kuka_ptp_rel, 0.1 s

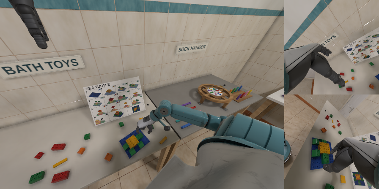R joints -4 54 -10 122 65 -60 -25, 349 -264 89, 0 0 -100, 61 79 0, 28, tips 15 17 124, 15 76 125, 7 44 74. L joints 122 -5 -57 62 64 -114 59, 472 -32 598, 0 0 -100, -100 0 0, 96, tips 15 12 123, 21 -106 124, 4 -106 125. Torso joints 385. Base. Camera 111 -55 634, 61 -50 -62, -63 -77 0

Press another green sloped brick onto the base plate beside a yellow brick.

R: PTP_REL {A1 -1.92, A2 -1.21, A3 2.73, A4 1.89, A5 -5.02, A6 -1.11, A7 7.73}
R: GRIP(28.0)
L: PTP_REL {A1 0.05, A2 0.00, A3 0.01, A4 -0.10, A5 0.00, A6 0.02, A7 -0.08}
